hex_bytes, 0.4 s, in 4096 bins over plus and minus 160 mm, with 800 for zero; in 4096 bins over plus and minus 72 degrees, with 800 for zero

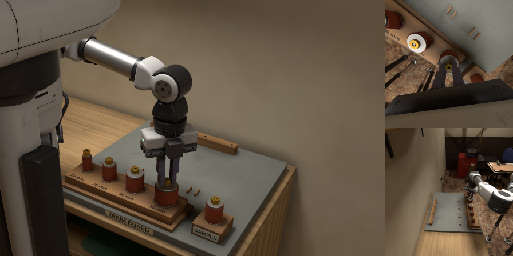R -20 539 794, 0 100 0, 93 0 38, 16. Base. Camera 1455, 3 46 89, 100 -7 0

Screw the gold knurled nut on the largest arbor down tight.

8008008008047FFD55E8B800800800
